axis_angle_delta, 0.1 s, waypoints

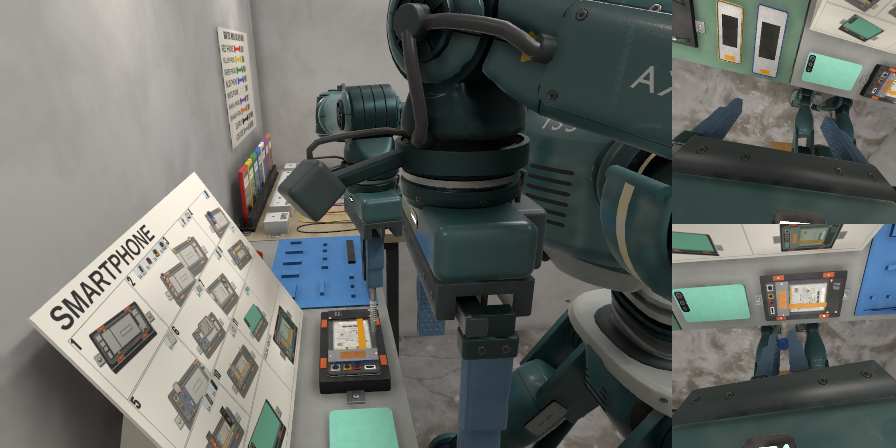R 327 19 973, 0 -1 -100, 18 -98 1, 13. L 301 315 1051, 0 0 -100, 0 -100 0, 110. Base. Camera 368 562 1248, 1 -94 -35, -100 1 -5

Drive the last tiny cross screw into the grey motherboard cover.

right position: 0.1 0.1 -0.2; rotation: 0.00 0.00 1.00 41.9; gripper: 0.0
left position: 0.0 -0.1 0.1
base: 0.0 0.0 0.0
